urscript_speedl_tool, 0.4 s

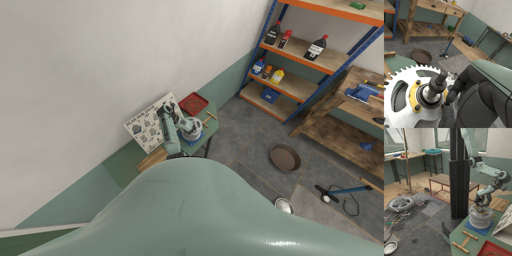R -25 850 518, 8 99 13, 96 -4 -29, 0, tips 22 42 128, 24 69 131, 8 51 85, -13 48 76. Base. Head -3 58. Camera 992, 0 85 53, 100 0 0

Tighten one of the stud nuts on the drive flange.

speedl(in_tool([-0.001, -0.004, 0.000, -0.14, -0.04, 1.11]), a=5)
rq_move(255)
set_thumb([0.000, 0.000, 0.000])
set_index([0.000, 0.000, 0.000])
set_middle([0.000, 0.000, -0.010])
set_ring([0.000, 0.001, -0.007])
set_base([0.000, 0.000, 0.000])
set_head([0.00, 0.00])
